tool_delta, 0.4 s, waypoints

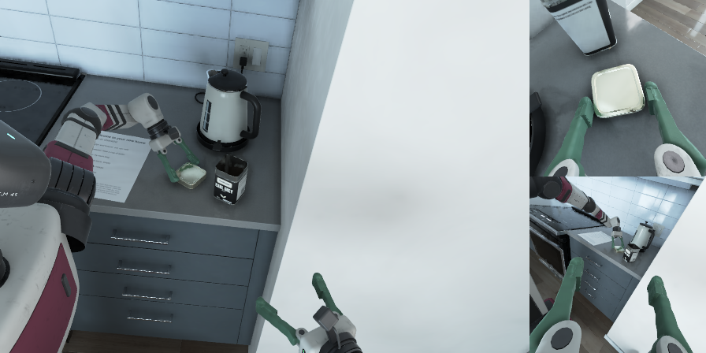R 129 633 374, -47 21 86, 88 0 48, 100. L -126 869 905, 58 73 -36, -53 0 -85, 80. Camera 1807, 9 69 72, 99 -13 0

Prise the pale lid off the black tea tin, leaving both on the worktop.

R500499499500500500500 L500500502500501500520
